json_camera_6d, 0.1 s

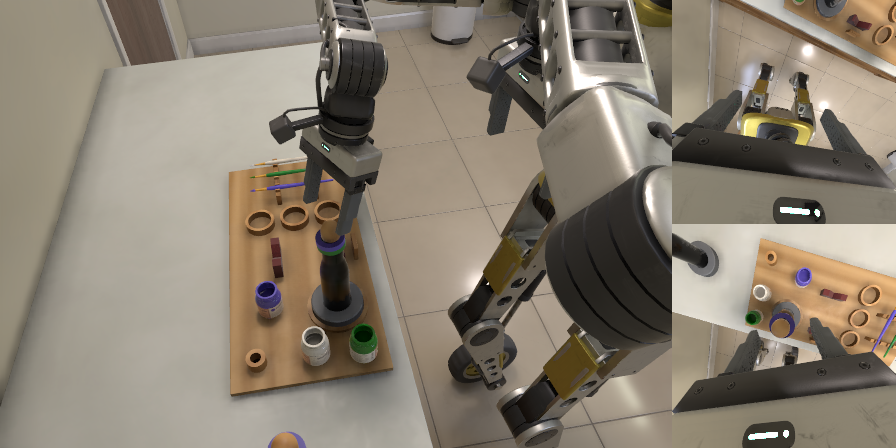R -13 -20 717, -18 78 60, -60 -57 57, 70. L 218 -82 591, 5 67 74, -29 -70 66, 110. Base. Camera 763, -5 -67 -74
{"right": {"position": [-0.013, -0.020, 0.717], "rotation": [-0.784, 0.259, -0.565, -0.596, -0.571, 0.565], "gripper": 0.070}, "left": {"position": [0.218, -0.082, 0.591], "rotation": [-0.957, 0.245, -0.155, -0.286, -0.698, 0.657], "gripper": 0.110}, "base": [0.000, 0.000, 0.000]}

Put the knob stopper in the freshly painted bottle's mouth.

{"right": {"position": [-0.010, -0.065, 0.723], "rotation": [-0.783, 0.260, -0.565, -0.596, -0.570, 0.565], "gripper": 0.070}, "left": {"position": [0.218, -0.082, 0.592], "rotation": [-0.957, 0.245, -0.156, -0.286, -0.697, 0.658], "gripper": 0.110}, "base": [0.000, 0.000, 0.000]}
